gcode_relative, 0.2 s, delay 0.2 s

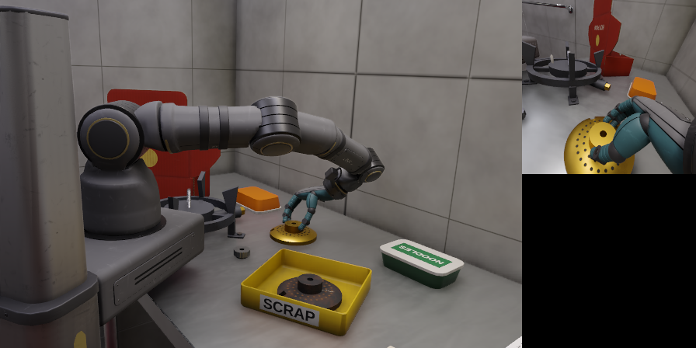R 416 -201 34, -48 30 -83, 53 85 0, 40, tips 11 10 105, 18 62 106, 3 62 106. Base. Camera -499 -486 386, 90 37 -24, 38 -92 3

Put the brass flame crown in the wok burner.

G91 G1 X-0.2 Y-0.7 Z1.2 A0.0 B0.0 C-3.1 S56.1
M100 (thumb) 1.0 -4.2 0.0
M100 (index) 0.0 8.5 0.1
M100 (middle) 0.0 7.4 0.1
